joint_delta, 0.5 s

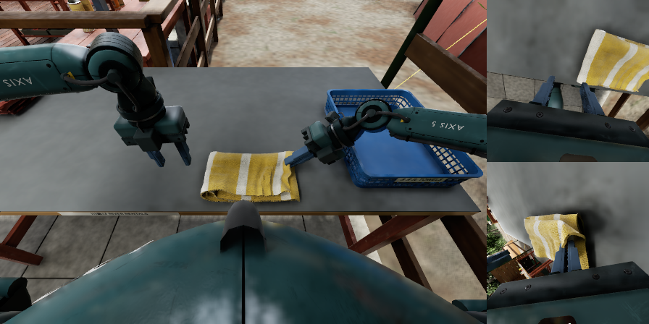R joints 81 57 -101 105 -61 45 28, 431 -126 825, 0 69 -72, 1 -72 -69, 3. L joints 97 49 -95 122 -84 83 -108, 375 152 904, 0 -9 -100, 0 -100 9, 49. Torso joints 321. Base. Head 0 52. Camera 104 0 1242, 62 0 -79, 0 -100 0

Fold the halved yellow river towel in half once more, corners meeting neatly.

R502503497504494501504497 B500500500
